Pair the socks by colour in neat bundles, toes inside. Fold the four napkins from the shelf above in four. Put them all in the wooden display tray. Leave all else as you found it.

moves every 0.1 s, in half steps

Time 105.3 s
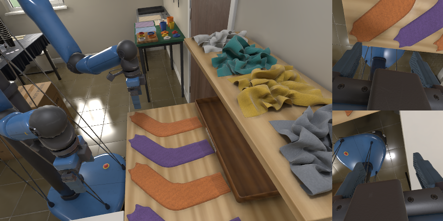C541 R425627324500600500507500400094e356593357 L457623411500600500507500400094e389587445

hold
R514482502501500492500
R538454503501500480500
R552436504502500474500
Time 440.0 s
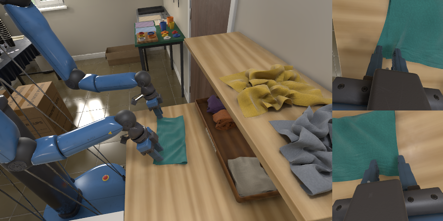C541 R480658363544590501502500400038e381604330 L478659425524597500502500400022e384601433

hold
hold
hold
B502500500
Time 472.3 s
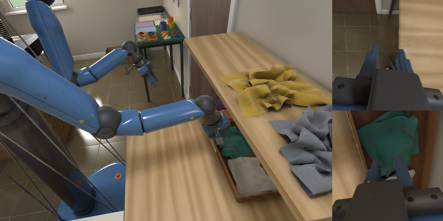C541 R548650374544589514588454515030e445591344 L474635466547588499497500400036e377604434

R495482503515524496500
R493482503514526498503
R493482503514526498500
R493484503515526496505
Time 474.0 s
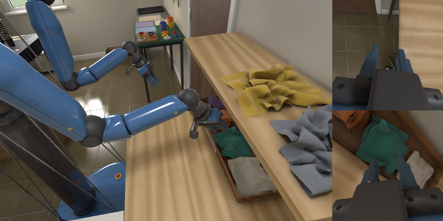C541 R544639376559580513573454450038e433597342 L474635466547588499497500400036e377604434

R526510486515524508492
R529512484517526509500
R529512484517526509489
R529512484515526508500
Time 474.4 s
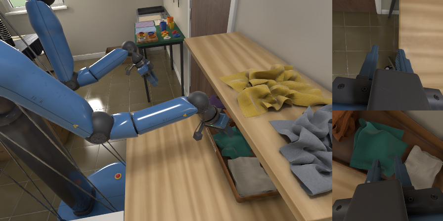C541 R551642372556582512564467431027e440594343 L474635466547588499497500400036e377604434

R529510484515526508497
R529510484517528509500
R529510484517528509496
R528510486515526508500
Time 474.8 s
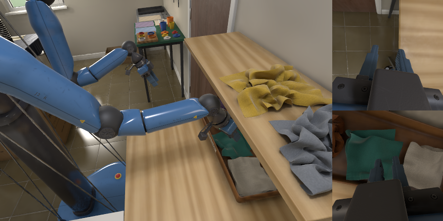C541 R557645369553584511549480415020e448589343 L474635466547588499497500400036e377604434

R528510486515526506497
R527510484517526507500
R527510484517526509497
R528510486515526508500
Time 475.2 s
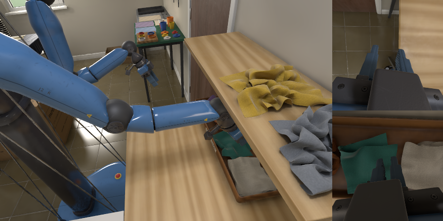C541 R563647365550586511532494405014e456584343 L474635466547588499497500400036e377604434

R526510486513526508500
R515506492509516505500
hold
hold
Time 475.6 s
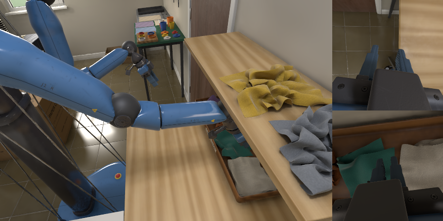C541 R567649364548587511522500402014e461579343 L474635466547588499497500400036e377604434

R498498500
hold
hold
Re496512499 L500498500e504510501
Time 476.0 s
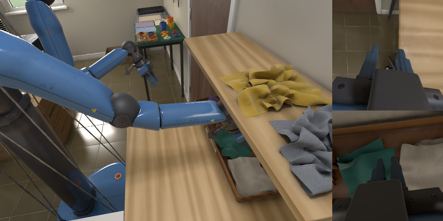C541 R566648364549587511522500403014e461579343 L474635466547588499497500400036e377604434

R500498500e494524499 Le506518503
Re494530499 Le508524503
Re494532499 Le510528503
Re494538499 L500498500e511532506
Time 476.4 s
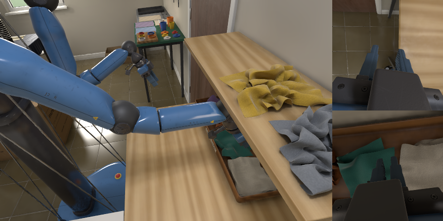C541 R566648364549587511522500403014e460585342 L474635466547588499497500400036e378609434

Re494540499 Le513536506
Re496542499 Le515540508
Re498542500 Le519542509
Re498542500 Le519542509
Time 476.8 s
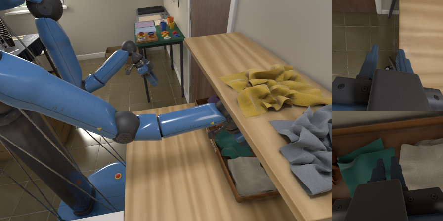C541 R566648364549587511522500403014e459594342 L474635466547588499497500400036e381617436

Re500540500 Le521540509
Re500538500 Le521540511
Re502536500 Le521538511
Re502532500 Le521534511
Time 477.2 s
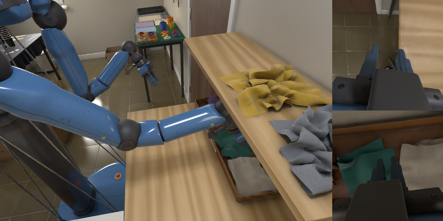C541 R566648364549587511522500403014e459603342 L474635466547588499497500400036e385626438

R500500500e502528500 L500500500e519530509
Re502522500 Le515524508
R500500500e502516500 L500500500e511518506
Re502512500 L500502500e508512503
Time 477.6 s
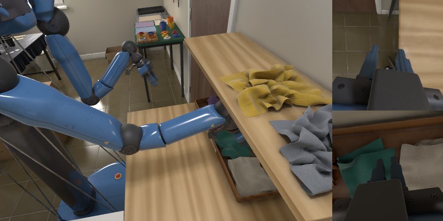C541 R566648364549587511522500403014e460608342 L474635466547588499497500400036e389632440

Le504508503
hold
hold
R500502500498498500500
R504504503492488497500
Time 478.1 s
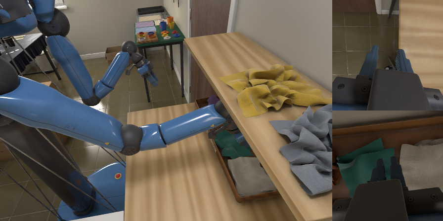C541 R566649364549587511523500403014e460609342 L474635467547588499496500400036e390633440

R509504505485476494497
R511504508481472493500
R511504508481472493500
R509506507481472493500
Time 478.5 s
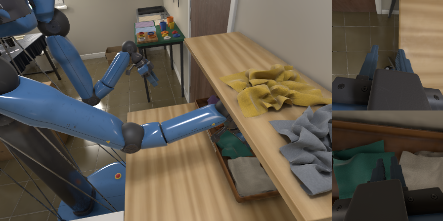C541 R568649365550586510539488409014e461608344 L474635467547588499496500400036e390633440

R509506507481470493500
R509506507480472495500
R511504506481472493500
R511504508481472493500
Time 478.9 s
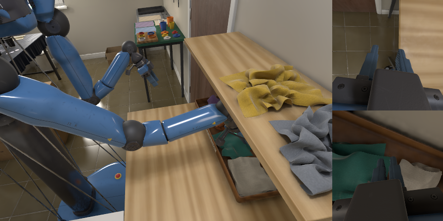C541 R571651367552585508557473422011e462606345 L474635467547588499496500400036e390633440

R509504507481472493497
R509504507479472493500
R509504507479472493500
R509504507480470495500
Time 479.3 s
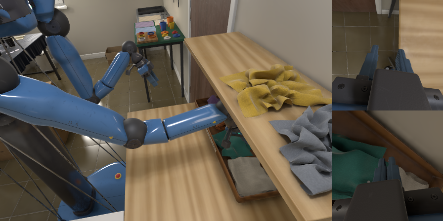C541 R573652368555583507570458442006e463605346 L474635467547588499496500400036e390633440

R511504508480470495500
R511504508481472493500
R511504508481472493503
R509504507481472493503
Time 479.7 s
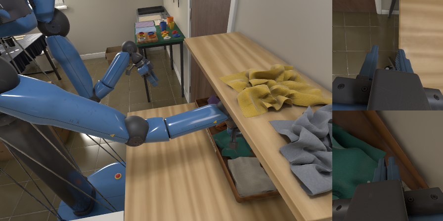C541 R576653370557582507579447470006e464604347 L474635467547588499496500400036e390633440

R509504507481472493494
R509506507481472493500
R511504508483472493500
R511504508483472493500
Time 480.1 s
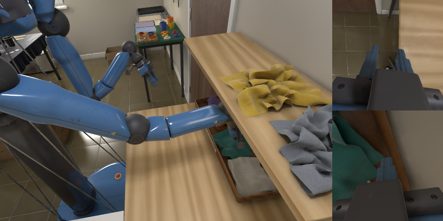C541 R578654372560580508580440496000e465602348 L474635467547588499496500400036e390633440

R511506508483474493500
R507516507488484496500
R507526507
R509532507
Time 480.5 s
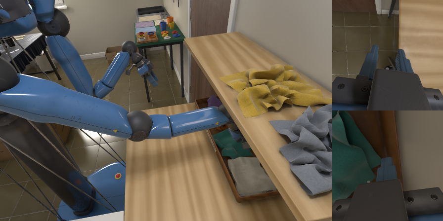C541 R580658374561579509578438511000e468599349 L474635467547588499496500400036e390633440

R509532507500500500500
R505526505
R500518500
R498514500
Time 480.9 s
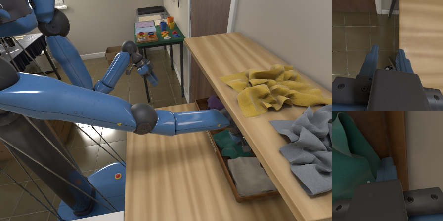C541 R581664375561579509578438511000e472594350 L474635467547588499496500400036e390633440

R500510500
R500504500
hold
hold
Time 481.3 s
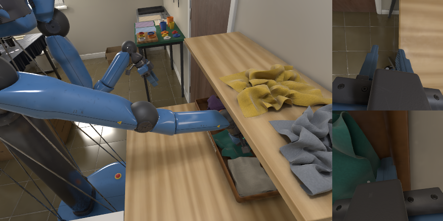C541 R581665375561578509578438511000e473592350 L474635467547588499496500400036e390633440

hold
R498506498
R499506494
R497506490
R496506485
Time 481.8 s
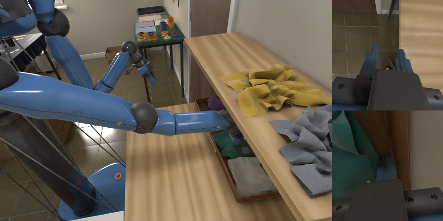C541 R581665374561578509578438511000e472593350 L474635467547588499497500400036e390633440

R496506485
R496506485
R496506483
R496506483
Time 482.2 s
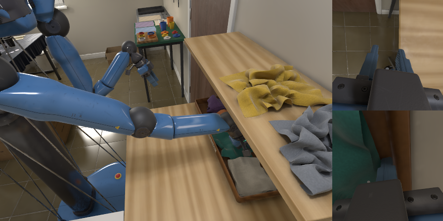C541 R581665371562578509578438511000e471596348 L474635467547588499496500400036e390633440

R498506486
hold
hold
hold
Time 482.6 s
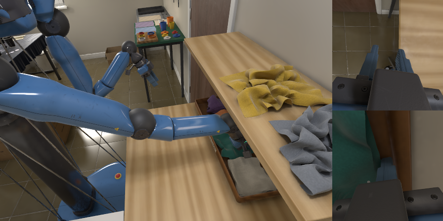C541 R581665370562578509578438511000e470597347 L474635467547588499496500400036e390633440

R495494495
R489480490
R484476488
R474482486
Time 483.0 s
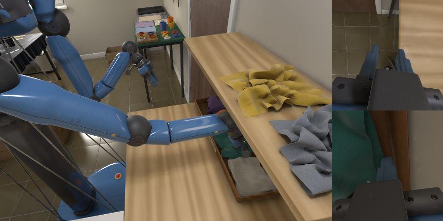C541 R578662368561579509578438511000e466602346 L474635466547588499496500400036e390633440

R470484486
R474486486
R485492492
R494498497
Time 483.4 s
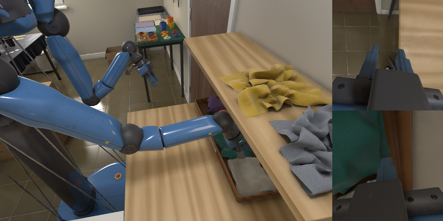C541 R573659365561579509578438511000e459609344 L474635467547588499496500400036e390633440

hold
hold
R499508494
R497518490
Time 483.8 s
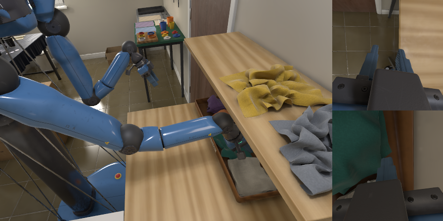C541 R573660365561579509578438511000e459609343 L474635467547588499496500400036e390633440

R498522488
R497520490
R497514493
R498510498
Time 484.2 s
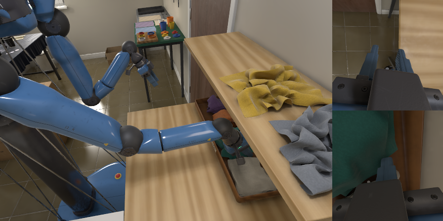C541 R573664363561579509578438511000e459610342 L474635466547588499496500400036e390633440

R500508500
R500506502
R501508504
R505506509
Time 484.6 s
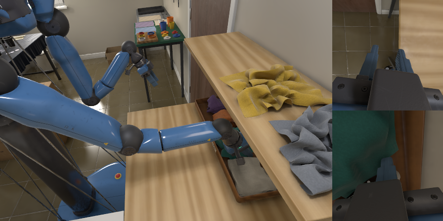C541 R573665363562578509578438511000e459609343 L474635466547588499496500400036e390633440

R506506513
R508506513
R508506513
R508506513
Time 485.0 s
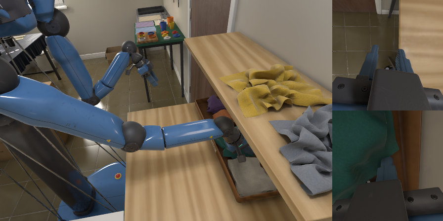C541 R575665366562578509578438511000e461607344 L474635467547588499496500400036e390633440

R506506513
R506506513
R506506513
R506506513
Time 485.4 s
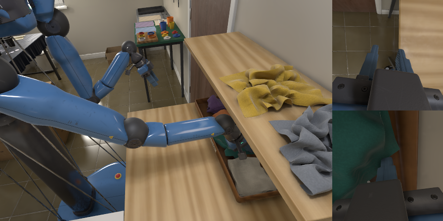C541 R577665368561578509578438511000e464605346 L474635466547588499496500400036e390633440

R506506513
R506504511
R503496507
R499488504
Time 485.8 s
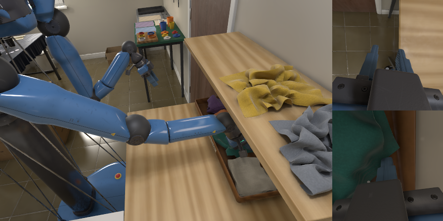C541 R578664370561579509578438511000e465602347 L474635467547588499496500400036e390633440

R500480502
R498476502
R491472507
R486472516
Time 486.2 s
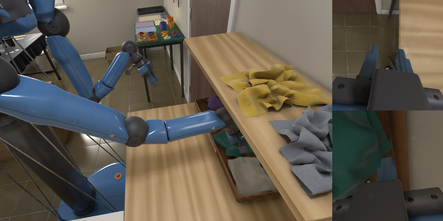C541 R576659372561579509578438511000e464604347 L474635467547588499496500400036e390633440

R485472520
R487470520
R485470522
R485472520
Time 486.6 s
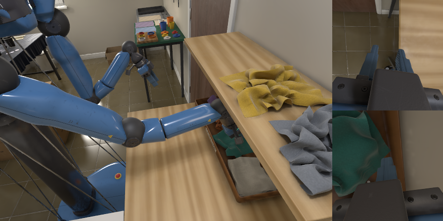C541 R573652376561579509578438511000e461607349 L474635467547588499496500400036e390633440

R492482511
R497494504
hold
hold
R501498522
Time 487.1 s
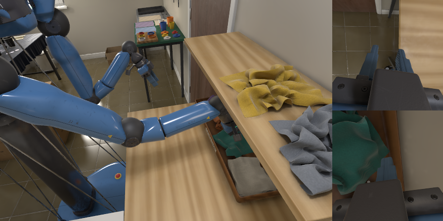C541 R572651377561579509578438511000e460607349 L474635467547588499496500400036e390633440

R501496547
R502494555
R502494555
R502494555
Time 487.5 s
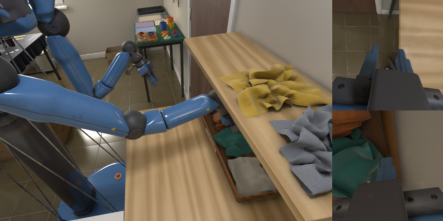C541 R573650388561579508578438511000e462603355 L474635467547588499497500400036e390633440

R501498551
R502512531
R501526510
R500534500
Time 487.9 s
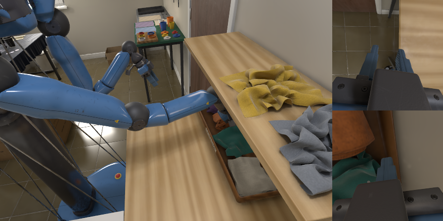C541 R573653396561579509578438511000e464599359 L474635467547588499496500400036e390633440

R500536498
R502534498
R502532500
R500524500
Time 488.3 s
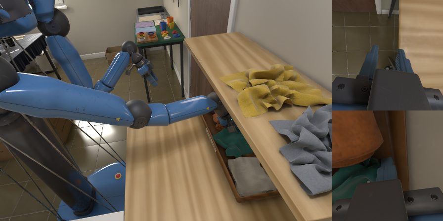C541 R574661396561579509578438511000e466597360 L474635467547588499496500400036e390633440

R498520500
R500516500
R500514500
hold
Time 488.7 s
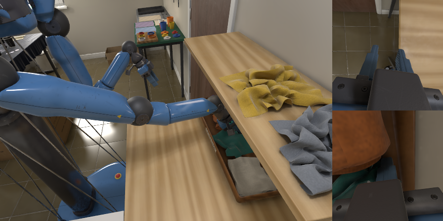C541 R574665396561579509578438511000e468594360 L474635467547588499496500400036e390633440

hold
hold
hold
R498484498
R496468497
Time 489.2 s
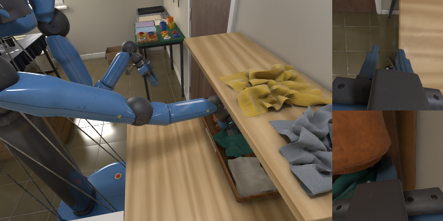C541 R574664395561579509578438511000e467596360 L474635467547588499496500400036e390633440

R495460495
R493460493
R493464479
R492472460
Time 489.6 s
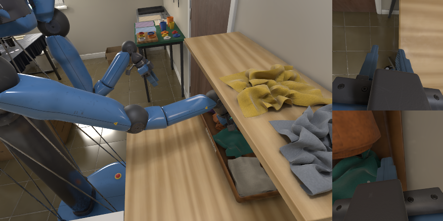C541 R572655393561579509578438511000e463602357 L474635467547588499496500400036e390633440

R490474454
R490476456
R494486473
R497496492
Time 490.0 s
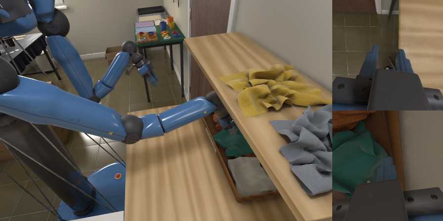C541 R570651384561579509578438511000e459607352 L474635466547588499496500400036e390633440

hold
hold
R502500498508512501510
R505498495518522503509
